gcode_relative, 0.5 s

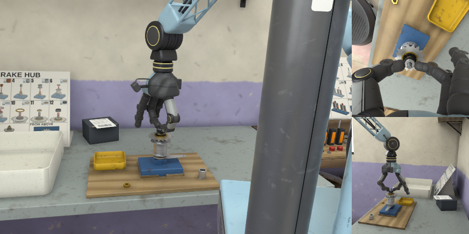R 614 387 150, 0 0 -100, 79 61 0, 19, tips 0 -23 158, 30 94 177, 0 19 160, -30 98 175. Camera -309 280 453, 96 6 -27, 8 -100 4

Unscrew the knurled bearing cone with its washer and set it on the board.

G91 G1 X-1.7 Y0.6 Z0.1 A-0.3 B0.0 C51.3 S3.9
